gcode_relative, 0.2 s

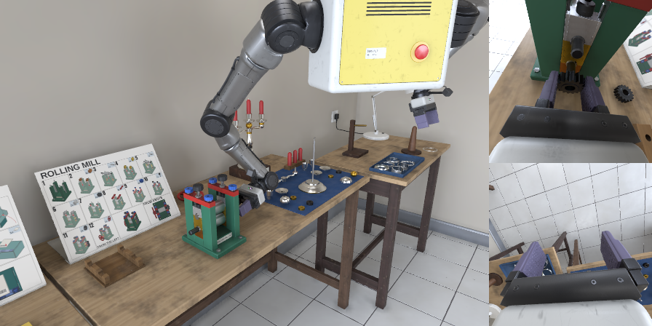R 327 -423 321, -31 -21 -93, -57 82 0, 94. L 216 349 78, -60 73 -31, 77 64 0, 40. Base. Camera -878 466 625, 94 -13 -32, -14 -99 -2

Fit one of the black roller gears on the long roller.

T2 G91 G1 X-5.7 Y5.3 Z0.0 A0.0 B0.0 C0.0 S30.4
